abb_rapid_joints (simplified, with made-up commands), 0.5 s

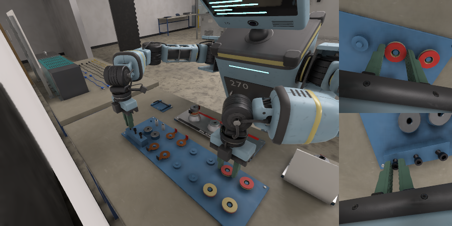R joints 130 31 -100 66 -80 90 -145, 637 -248 945, 0 0 -100, 2 100 0, 12. L joints 126 32 -96 94 95 -87 61, 538 146 908, -1 0 -100, 1 100 0, 37. Torso joints 372. Base. Camera 882 293 1347, -55 -64 -54, -72 69 -7
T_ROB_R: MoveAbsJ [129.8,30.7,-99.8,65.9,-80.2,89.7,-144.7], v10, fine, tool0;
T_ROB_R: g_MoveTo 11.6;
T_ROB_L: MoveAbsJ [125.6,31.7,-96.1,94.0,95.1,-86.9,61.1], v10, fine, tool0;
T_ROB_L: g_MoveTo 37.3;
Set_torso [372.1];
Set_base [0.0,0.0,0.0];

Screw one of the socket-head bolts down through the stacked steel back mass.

T_ROB_R: MoveAbsJ [134.0,29.8,-97.9,63.7,-78.7,95.2,-146.0], v150, fine, tool0;
T_ROB_R: g_MoveTo 0.0;
T_ROB_L: g_MoveTo 31.4;
Set_base [-0.1,-0.2,0.0];
